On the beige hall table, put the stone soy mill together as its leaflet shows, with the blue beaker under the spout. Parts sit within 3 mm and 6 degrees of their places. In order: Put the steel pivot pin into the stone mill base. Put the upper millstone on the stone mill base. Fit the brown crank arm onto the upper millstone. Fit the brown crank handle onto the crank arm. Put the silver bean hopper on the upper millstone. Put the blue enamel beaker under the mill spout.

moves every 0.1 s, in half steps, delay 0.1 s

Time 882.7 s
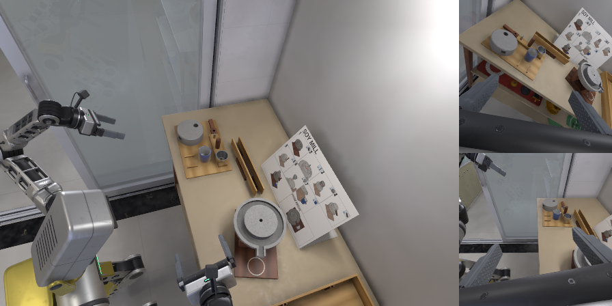C555 R499693307473542587590479539110e505734227 L421711415577558526551467420110e325728394

hold
R500496500 L500496500
R500488500e500488500 L500488500e500488500
R500476500e499474498 L500476500e499474498
R500464500e500464500 L500464500e500464500
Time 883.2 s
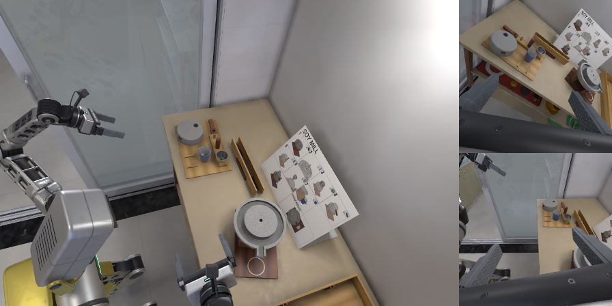C555 R499690307473542587590479539110e505731227 L421708415577558526551467420110e326725394

R500454500e501456504 L500454500e503458503
R500452500e501454504 L500452500e504456505
R500456500e501456502 L500454500e503456501
R500458500e501460502 L500458500e500460500
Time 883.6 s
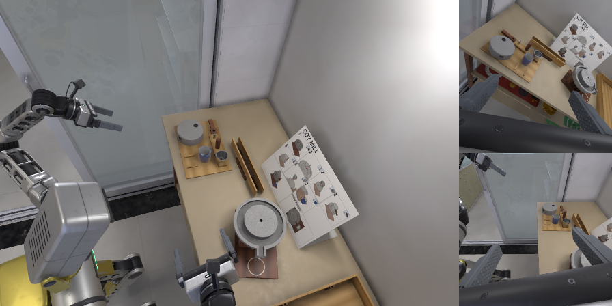C555 R499679307473542587590479539110e505721228 L421698415577558526551467420110e326715394

R500460500e500460500 L500460500e500462500
R500464500e499462498 L500464500e500464500
R500466500e500466500 L500466500e500466500
R500466500e500466500 L500468500e500466500
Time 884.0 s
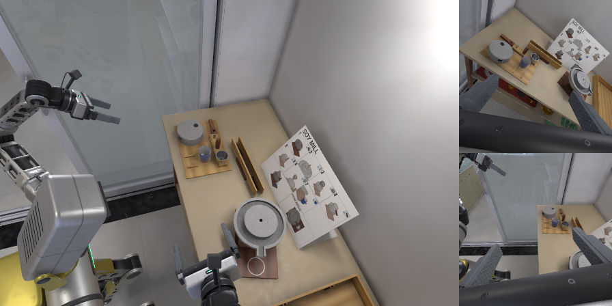C555 R499672307473542587590479539110e505714228 L421690415577558526551467420110e326709394

R500466500e499466498 L500468500e497464499
R500462500e499462498 L500462500e499460498
R500464500e500464500 L500462500e500462500
R500460500e501462502 L500460500e501462502
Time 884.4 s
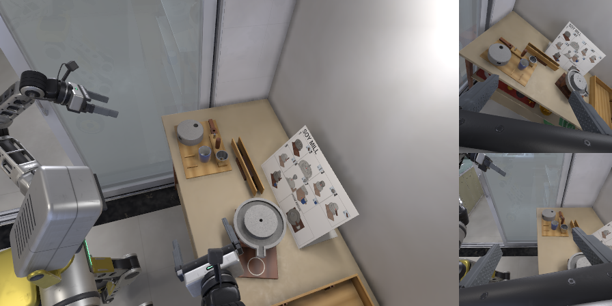C555 R499663307473542587590479538110e505704228 L421681415577558526551467420110e326698394

R500458500e500458500 L500458500e500458500
R500460500e499460498 L500458500e499458498
R500464500e499464498 L500464500e500464500
R500472500e499470496 L500472500e497468497
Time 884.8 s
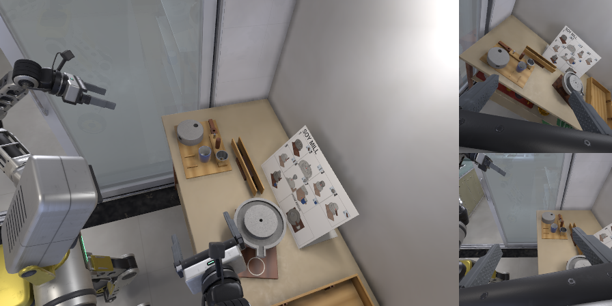C555 R499654307473542587590479539110e505695228 L421672415577558526551467420110e326690394

R500482500e500480494 L500484500e494476496
hold
R500500500
hold
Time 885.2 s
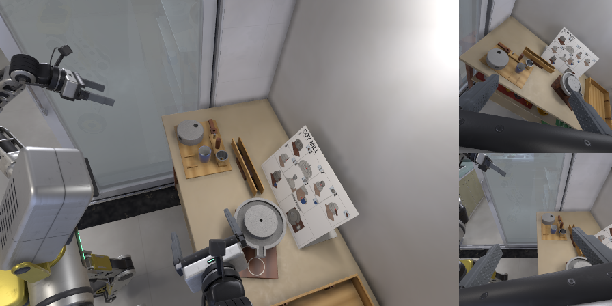C555 R499652307473542587590479539110e505693227 L421670415577558526551467420110e325687394

hold
hold
B501500502
B505500512
B512500528
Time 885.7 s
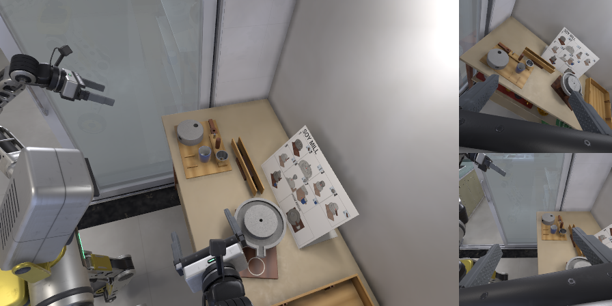C555 R499652307472542586590479539110e507693229 L420670415577558526551467421110e325687393

R501500504 B518501543
B523501555
L499500503 B526501563
L498500501 B528502567
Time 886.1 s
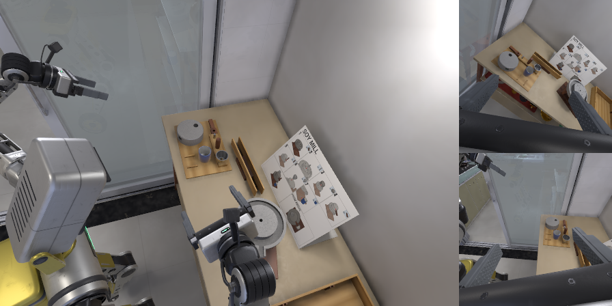C555 R503652323462542583584479549110e519693245 L412670420574558535560467427110e320687388

R501500502 B528502567
R499500503 B526502562
B522501554
B517501542
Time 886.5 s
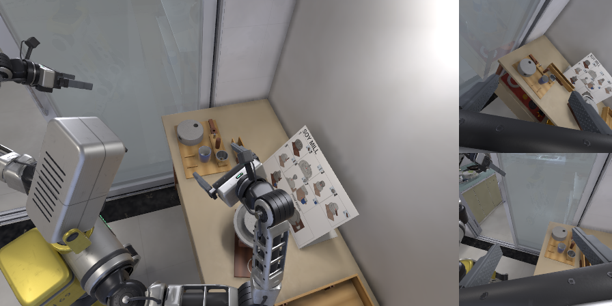C555 R505652354445542572571479567110e539693284 L394670428564558551575467443110e311687374

B511500528
B505500511
R501498496 L502498499 B501500496
B500500484
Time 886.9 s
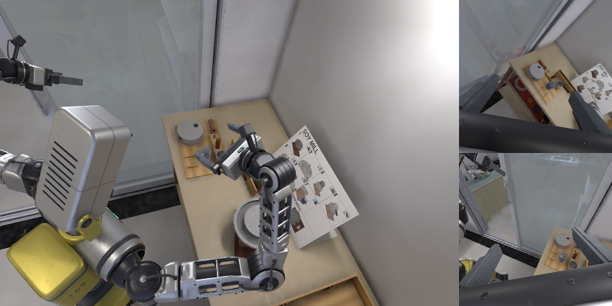C555 R504652363440542568566479572110e542693292 L389670430560558555579467448110e310687372

L502500499 B502500473
R502502499 B503500462
L503500501 B504500452
R501500497 L502500499 B504500443
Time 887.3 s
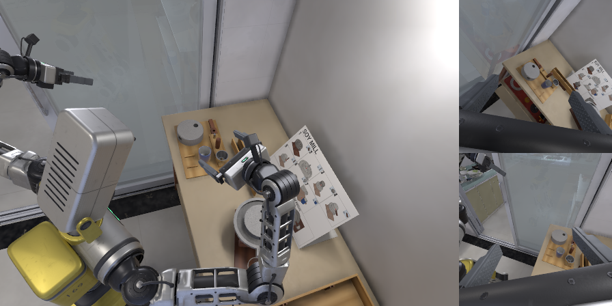C555 R509652355447542574573479565110e540693279 L401670432565558549573467440110e319686385

L502500499 B505500436
B505499431
B505499427
B505500424
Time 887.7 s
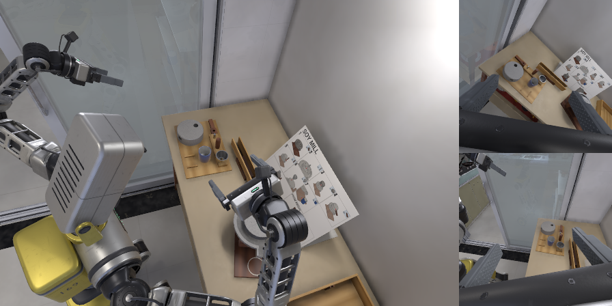C555 R518652336463542583585479549110e532693255 L428670434574558534560467427110e339686405

B505500424
R500500500 B505500426
B505500430
B505500435
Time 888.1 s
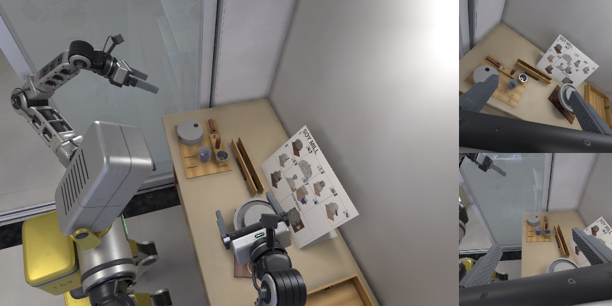C555 R523652316481542589593479530110e522693236 L455670431579558519544467416110e358686419

B505499442
B504499450
B503500459
R499498503 B502500470
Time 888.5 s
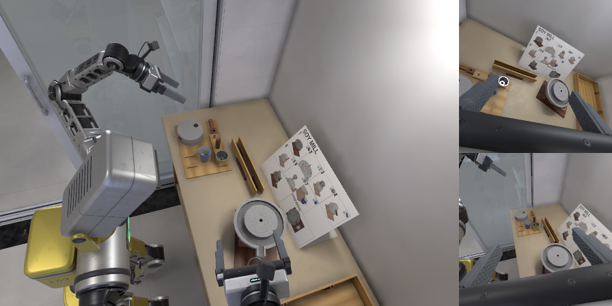C555 R524652296499542591597479511110e506693217 L480670422581558503526467409110e384686430

B501500482
L498500501 B500500493
R501500502 L496500501
hold
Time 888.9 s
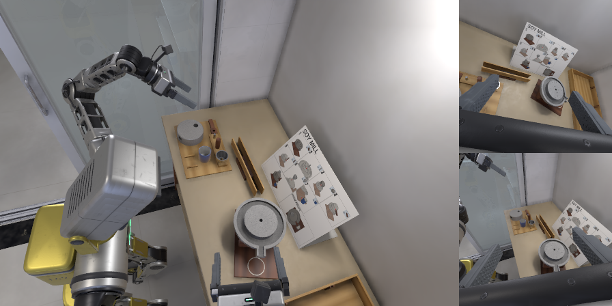C555 R523652292503542591597479507110e503693215 L486670419582558499522467408110e388687431

hold
hold
hold
hold
L505520515503502501460
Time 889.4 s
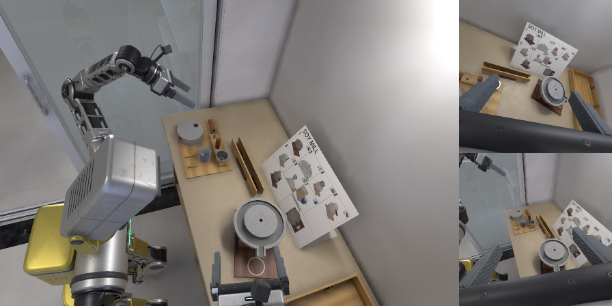C555 R523651292503542591597479507110e503693215 L485670420582558499522467408110e388687431

L512544534505502502460
L515564548506502504460
L515578552508504504466
L515586552508504504500
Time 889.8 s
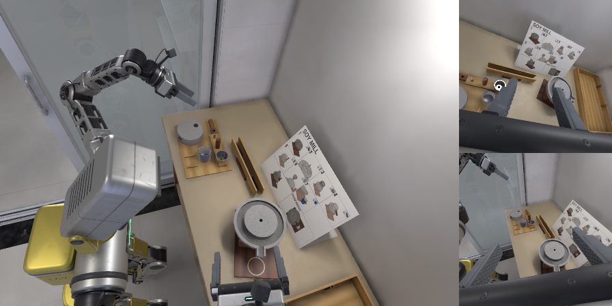C555 R523651292503542591597479507110e503693215 L488681428580560499521471406037e384691430

L516590550508504505500
L515592548510504505500
L515590548510502505500
L512590547508502505500
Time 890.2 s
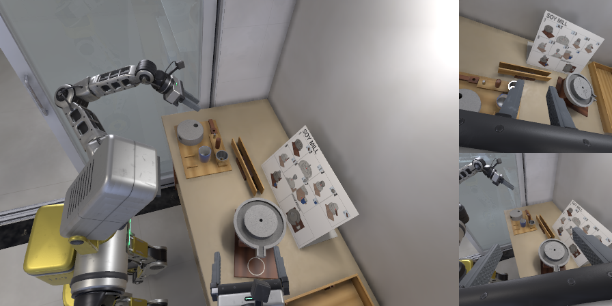C555 R524652292503542591597479507110e503693215 L491699437578562500518477404036e382692428

L512592547508504505500
L514592546508504505500e510508509
L514590546509502507500e518512515
L515588548511502507500e521506516
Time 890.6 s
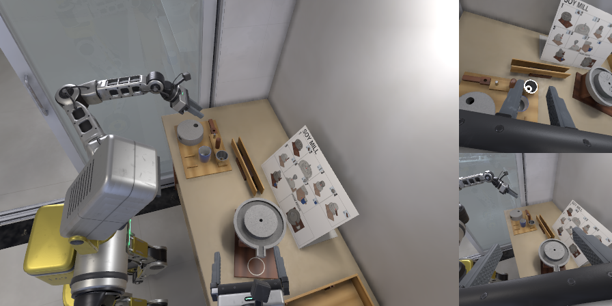C555 R523651292503542591597479507110e503693215 L494722449575566502516485402036e384694430

L515590548510504505500
L513592548508504505500
L514590550508502505500
L515588548508502505500
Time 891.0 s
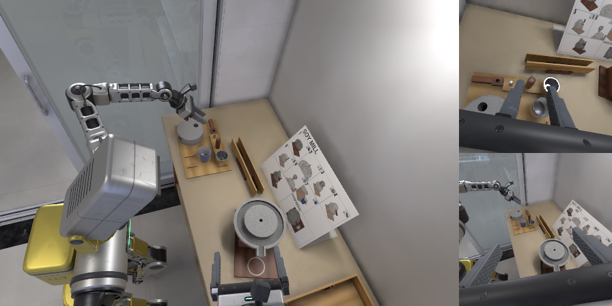C555 R523652292503542591597479507110e503692215 L497742460572569505514493401036e391695434

L514586546509502507500
L510574541508502505500
L506556530506502504500
L504530516e515512507
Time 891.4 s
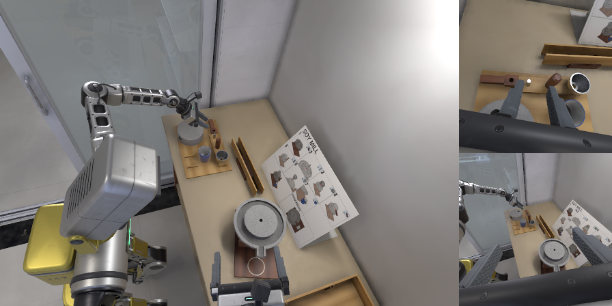C555 R524652292503542591597479507110e503692215 L500760470569572508512499401036e400697439

hold
hold
hold
L513518500
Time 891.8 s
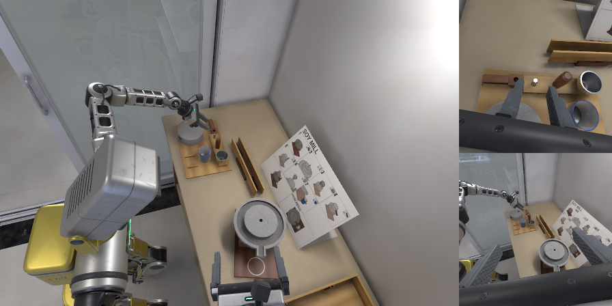C555 R523651292503542591597479507110e503693215 L500762471569572508512500401036e400698439

L525536499
L532546499
L533548499
L530548500
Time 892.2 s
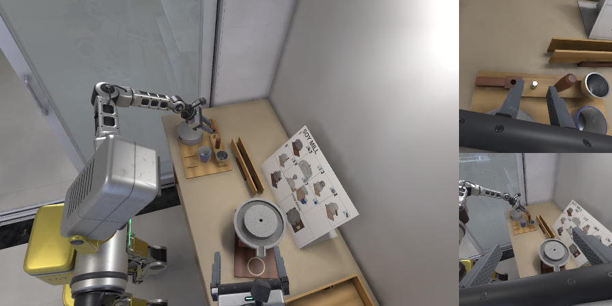C555 R524652292503542591597479507110e503693215 L506770471569572508512500401036e409700442

L524546502
L518542502
L513534502
L507520502
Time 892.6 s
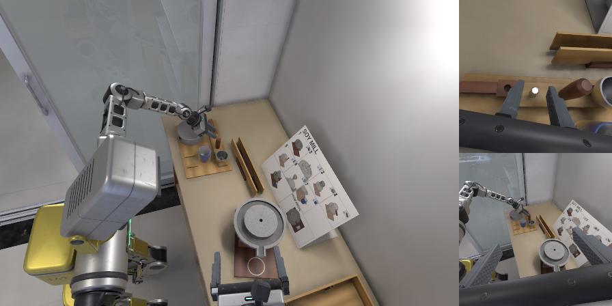C555 R524652292503542591597479507110e503693215 L511779471569572508511500401036e416701443

hold
hold
L499500498500500500464
hold
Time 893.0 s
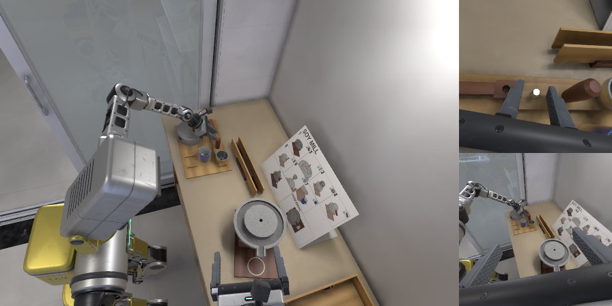C555 R523651292503542591597479507110e503693215 L512782471569572508512500401035e419702444

hold
hold
L500496500
L500478500
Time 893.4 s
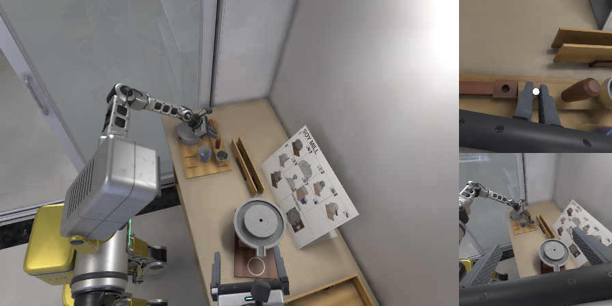C555 R524652292503542591597479507110e503693215 L512782471569572508512500401010e418701444

L502458499
L503440497
L505428490499500503500
L510420475
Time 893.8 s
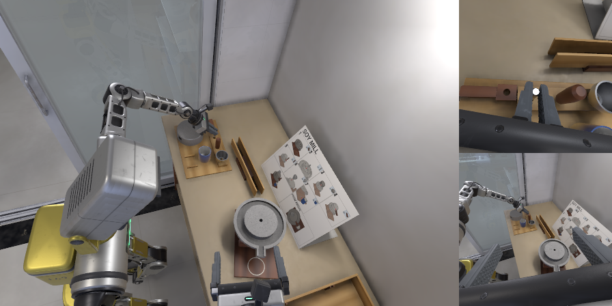C555 R524652292503542591597479507110e503693215 L512771470569572508512500401010e413700443

L519418459501500502500
L527434439501500502500
L534452422499500503500
L536470411499500503500
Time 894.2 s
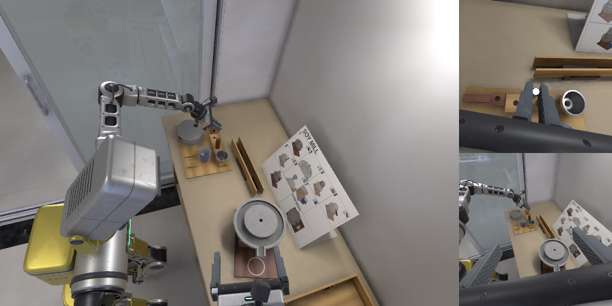C555 R523651292503542591597479507110e503693215 L517755460567574508512500401010e411698442

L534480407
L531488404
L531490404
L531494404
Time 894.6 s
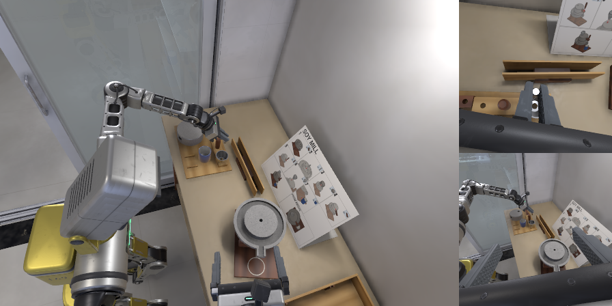C555 R523652292503542591597479507110e503693215 L524751439566574508512500401010e419699444

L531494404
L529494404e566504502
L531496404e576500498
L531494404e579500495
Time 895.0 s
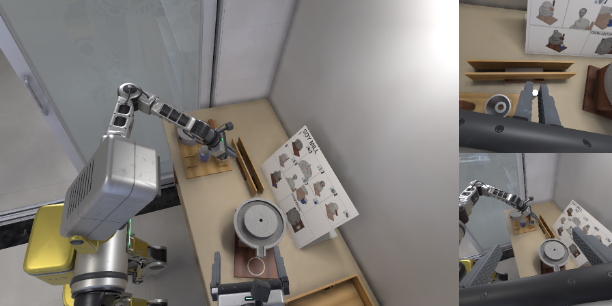C555 R524651292503542591597479507110e503692215 L531750420566574508512500401000e429700444

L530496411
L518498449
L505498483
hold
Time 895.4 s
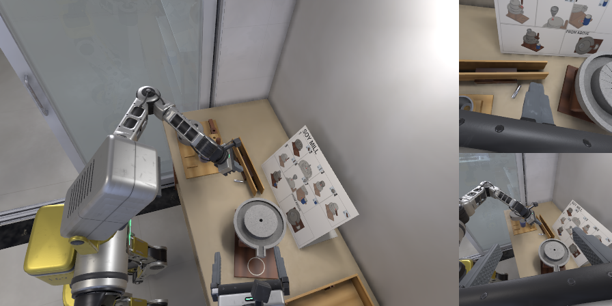C555 R524652292503542591597479507110e503693215 L537749402566574508512500401000e444701442

hold
hold
L498520507500504500530
L495544515499510498500
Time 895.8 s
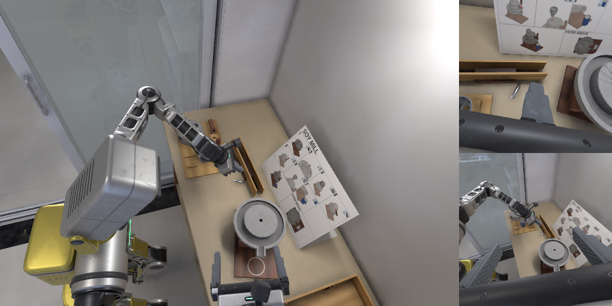C555 R524652292503542591597479507110e503693215 L537750403567574507511500401000e443701443

L493564522501516496500
L492578524501518496500
L492586524501518496500
L491584522499518496500
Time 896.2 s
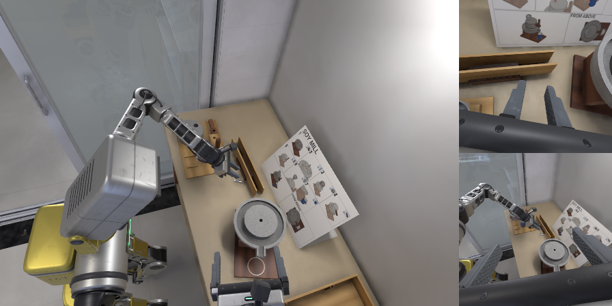C555 R523652292503542591597479507110e503693215 L535767408569572499498500400030e438705443

L492570518499516498500
L494552513499512498500
L498526505
L498508501500502500500
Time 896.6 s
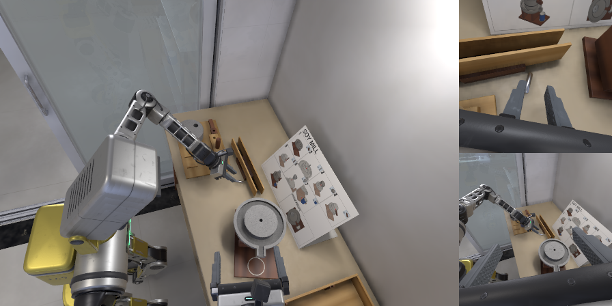C555 R524652292503542591597479507110e503693215 L534778411570571492489500401030e437707443

L498500501
hold
L501502502
L505512502500504500500
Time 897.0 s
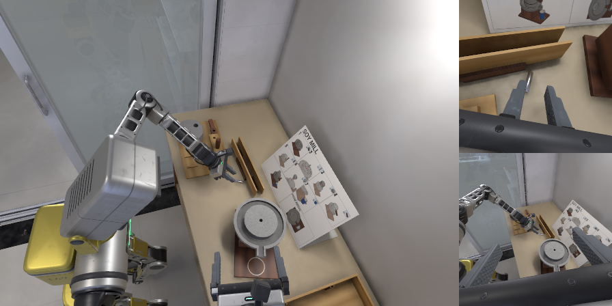C555 R523651292503542591597479507110e503693215 L534779411570571492488500401030e437707443

L510524503500506500500
L510528503500504500500
L507526502
L505524502e516504496
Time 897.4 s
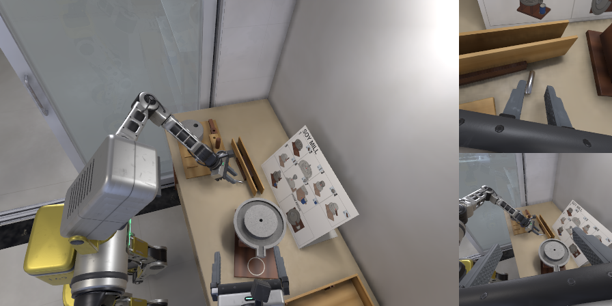C555 R524652292503542591597479507110e503693215 L536784412569571490485500401030e440709442

L507522502
L507522502
L505522502
L504512501
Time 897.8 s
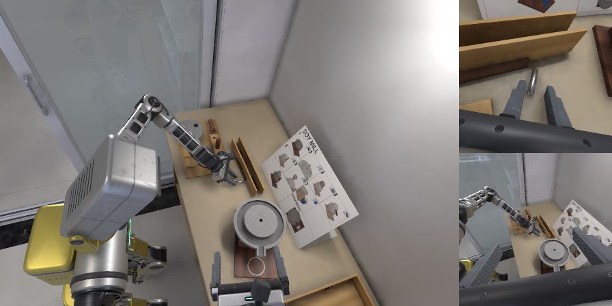C555 R523652292503542591597479507110e503693215 L537790412569571489485500401030e443711442

hold
hold
L498500501500500500470
hold
hold
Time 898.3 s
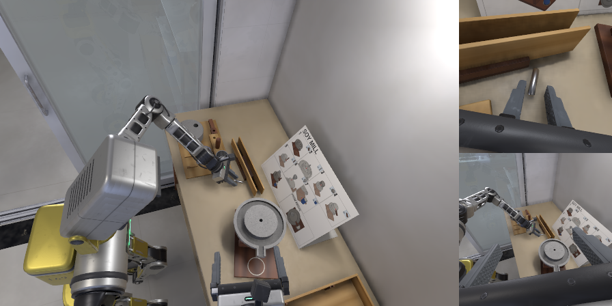C555 R523652292503542591597479507110e503693215 L537790412569571490485500401011e443711441

hold
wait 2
L500486500
L502472499501498502500
L501470496503490508500
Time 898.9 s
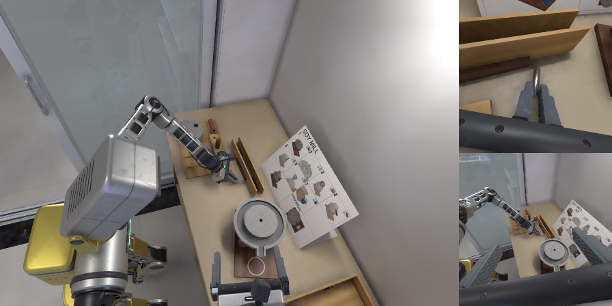C555 R524652292503542591597479507110e503693215 L537789412569571490485500401010e443711442

L500474489502482516500
L501474485501476521500
L500472483501474521500
L500470481500474523500
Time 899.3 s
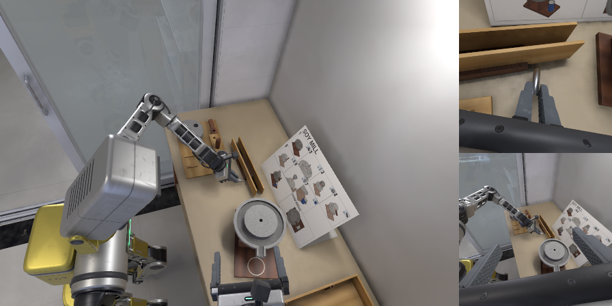C555 R524652292503542591597479507110e503693215 L537782410561579500500500400010e447708441

L500470481498472524500
L499470479497472522500
L499472479497472522500
L501470478495472523500e548480481
